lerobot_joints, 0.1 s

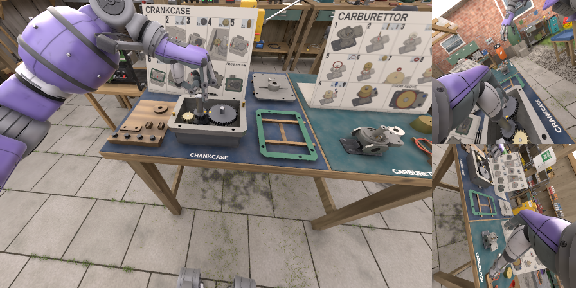R joints 80 137 -31 129 -47 46 137, 348 -385 243, 27 -32 -91, 76 64 0, 96, tips 15 -12 123, 21 106 124, 4 106 125, -13 107 122. L joints 102 45 -50 95 118 -77 -39, 498 80 146, -8 -32 -94, -5 95 -32, 0, tips 21 -44 81, 17 -48 124, 6 -43 74, -10 -40 66. Torso joints 341. Base. Camera 186 10 352, 63 8 -77, 13 -99 0
{"right_j1.pos": 80.3, "right_j2.pos": 137.3, "right_j3.pos": -31.3, "right_j4.pos": 129.0, "right_j5.pos": -47.4, "right_j6.pos": 46.4, "right_j7.pos": 137.4, "right_grip.pos": 100, "right_thumb_x.pos": 15.0, "right_thumb_y.pos": -12.1, "right_thumb_z.pos": 123.1, "right_index_x.pos": 21.1, "right_index_y.pos": 105.7, "right_index_z.pos": 124.2, "right_middle_x.pos": 4.0, "right_middle_y.pos": 106.3, "right_middle_z.pos": 125.3, "right_ring_x.pos": -12.5, "right_ring_y.pos": 106.7, "right_ring_z.pos": 121.6, "left_j1.pos": 102.1, "left_j2.pos": 44.6, "left_j3.pos": -50.1, "left_j4.pos": 94.8, "left_j5.pos": 117.5, "left_j6.pos": -76.9, "left_j7.pos": -39.1, "left_grip.pos": 0, "left_thumb_x.pos": 21.0, "left_thumb_y.pos": -44.0, "left_thumb_z.pos": 80.5, "left_index_x.pos": 17.2, "left_index_y.pos": -47.6, "left_index_z.pos": 124.4, "left_middle_x.pos": 5.9, "left_middle_y.pos": -43.3, "left_middle_z.pos": 74.5, "left_ring_x.pos": -10.1, "left_ring_y.pos": -39.9, "left_ring_z.pos": 66.0, "t1.pos": 341.2, "forward.pos": 0.0, "left.pos": 0.0, "turn_left.pos": 0.0}

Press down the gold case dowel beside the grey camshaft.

{"right_j1.pos": 80.4, "right_j2.pos": 137.4, "right_j3.pos": -31.4, "right_j4.pos": 129.0, "right_j5.pos": -47.4, "right_j6.pos": 46.4, "right_j7.pos": 137.4, "right_grip.pos": 100, "right_thumb_x.pos": 14.9, "right_thumb_y.pos": -12.0, "right_thumb_z.pos": 123.1, "right_index_x.pos": 21.1, "right_index_y.pos": 105.6, "right_index_z.pos": 124.2, "right_middle_x.pos": 3.9, "right_middle_y.pos": 106.3, "right_middle_z.pos": 125.3, "right_ring_x.pos": -12.6, "right_ring_y.pos": 106.7, "right_ring_z.pos": 121.6, "left_j1.pos": 106.0, "left_j2.pos": 34.7, "left_j3.pos": -53.8, "left_j4.pos": 86.2, "left_j5.pos": 113.6, "left_j6.pos": -75.2, "left_j7.pos": -38.4, "left_grip.pos": 0, "left_thumb_x.pos": 21.0, "left_thumb_y.pos": -44.1, "left_thumb_z.pos": 80.5, "left_index_x.pos": 17.0, "left_index_y.pos": -47.7, "left_index_z.pos": 124.8, "left_middle_x.pos": 5.9, "left_middle_y.pos": -43.2, "left_middle_z.pos": 75.2, "left_ring_x.pos": -9.9, "left_ring_y.pos": -39.8, "left_ring_z.pos": 66.4, "t1.pos": 341.0, "forward.pos": 0.0, "left.pos": 0.0, "turn_left.pos": 0.0}
